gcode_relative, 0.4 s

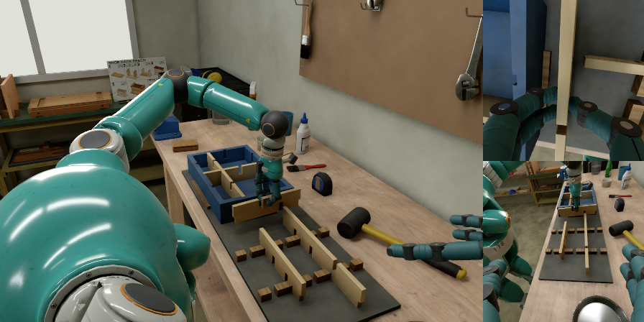R 461 -241 306, -17 87 -46, 99 13 -11, 126, tips 0 -75 146, 12 74 147, -12 74 147. L 449 265 93, -1 12 -99, 5 -99 -12, 5, tips 0 12 144, 12 -10 146, -12 -10 146. Base. Camera 45 -535 637, 34 84 -43, 92 -38 -1

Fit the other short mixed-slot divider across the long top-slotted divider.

T2 G91 G1 X0.4 Y-1.4 Z23.3 A-3.8 B0.0 C-0.1 S0.0
